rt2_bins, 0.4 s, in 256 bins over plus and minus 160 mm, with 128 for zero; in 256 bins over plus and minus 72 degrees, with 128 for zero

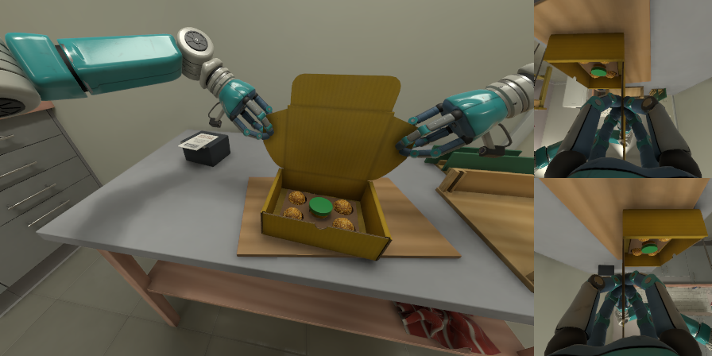R 546 -135 168, -2 75 -67, -72 45 53, 3, tips 0 -7 122, 9 0 122, 0 9 123, -7 0 123. L 539 140 169, -1 -74 -67, 71 47 -53, 3, tips 0 7 122, 9 0 122, 0 -9 122, -8 0 123. Base. Head 17 35. Camera 161 26 320, 78 24 -58, 30 -96 0

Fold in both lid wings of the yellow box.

0 128 128 128 128 128 128 255 128 128 128 128 128 128 128 128 128 128 128 128 128 127 128 128 128 128 255 128 128 128 128 128 128 128 128 128 128 128 128 128 128 128 128 128
